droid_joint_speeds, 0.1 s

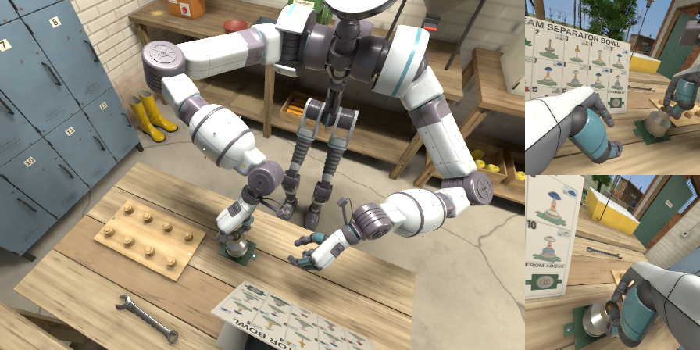R joints 122 34 -113 110 57 -89 121, 720 -118 114, 0 0 -100, 76 -65 0, 3, tips 22 41 133, 26 74 136, 9 55 79. L joints 54 49 -42 117 52 -47 65, 679 81 93, -1 -70 -71, -100 1 0, 19, tips 21 -30 153, 22 -85 155, 9 -54 93. Torso joints 474. Base. Camera 1013 90 899, -56 -23 -79, -40 92 2

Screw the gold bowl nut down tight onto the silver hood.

[0.00, 0.00, 0.00, 0.00, 0.00, 0.00, 0.00, 1.00, -0.025, -0.081, 0.049, -0.019, 0.080, 0.059, 0.000, 0.000, 0.000, 0.00, 0.00, 0.00, 0.00, 0.00, 0.00, 0.00, 0.84, 0.000, 0.000, 0.000, 0.000, 0.000, 0.000, 0.000, 0.000, 0.000, 0.000, 0.000, 0.000, 0.00]
